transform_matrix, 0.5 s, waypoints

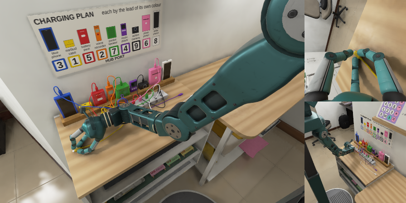R 471 326 19, 10 73 -68, -10 -67 -74, 13, tips 0 -15 152, 13 7 152, -13 8 152. Base. Camera 10 283 592, 61 -42 -67, -55 -83 1
matrix: 0.989 -0.102 0.105 0.471 -0.147 -0.669 0.729 0.326 -0.004 -0.736 -0.677 0.019; gripper: 0.013; thumb: 0.000 -0.015 0.152; index: 0.013 0.007 0.152; middle: -0.013 0.008 0.152
base: 0.000 0.000 0.000

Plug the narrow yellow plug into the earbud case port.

matrix: 0.989 -0.104 0.104 0.471 -0.147 -0.671 0.727 0.326 -0.006 -0.734 -0.679 0.017; gripper: 0.000; thumb: 0.000 -0.009 0.149; index: 0.004 0.003 0.148; middle: -0.004 0.002 0.148
